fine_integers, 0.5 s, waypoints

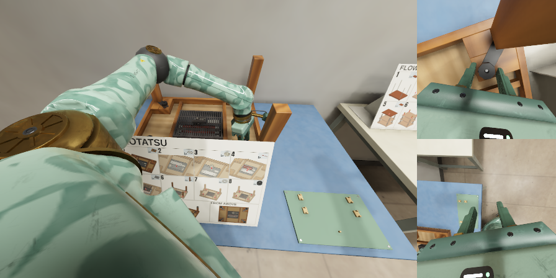R 551 -391 356, 20 -4 -98, -49 -87 -6, 45. L 547 237 71, 7 -25 -97, -97 -25 -1, 45. Base. Head 48 50. Camera 172 57 546, 43 48 -77, 74 -67 0
55106,-39137,35617,-30107,7977,-3276,4535,54740,23688,7081,23453,-18233,3182,4537,0,0,0,8361,8710

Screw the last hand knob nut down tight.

55103,-39120,35645,-30081,7981,-3323,4535,54663,23574,7173,29792,-6860,4092,4537,28,23,-8,8358,8710
